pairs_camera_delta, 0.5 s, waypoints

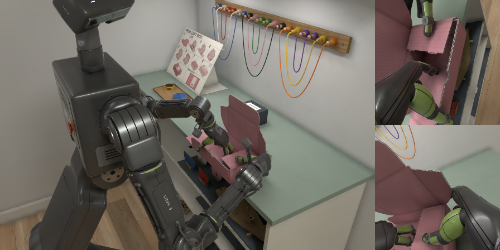R 226 115 1206, -28 -7 96, 95 -15 27, 76, tips 17 1 125, 24 91 125, 6 93 125, -10 40 64, -21 39 58. L 100 113 1301, -20 69 70, -95 -30 2, 96, tips 15 12 123, 23 -99 126, 7 -107 125, -10 -40 66, -22 -39 60. Base. Camera 1614, -2 -86 -51

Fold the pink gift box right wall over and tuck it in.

R: position x=+3 y=+8 z=+6 rotation rx=-2.7 ry=+5.8 rz=-3.6 grip=+15 thumb thumb_x=-2 thumb_y=-8 thumb_z=+0 index index_x=+0 index_y=+7 index_z=+1 middle middle_x=+0 middle_y=+7 middle_z=+0 ring ring_x=+0 ring_y=+0 ring_z=+1 little little_x=+0 little_y=+0 little_z=+1 | L: position x=-7 y=+11 z=+9 rotation rx=+1.0 ry=-1.7 rz=+3.0 thumb thumb_x=+0 thumb_y=+1 thumb_z=+0 index index_x=+3 index_y=+3 index_z=+1 middle middle_x=+0 middle_y=+0 middle_z=+0 ring ring_x=+0 ring_y=+0 ring_z=-1 little little_x=+0 little_y=+0 little_z=+0 | base forward=+0 left=+0 turn_left=+0.0
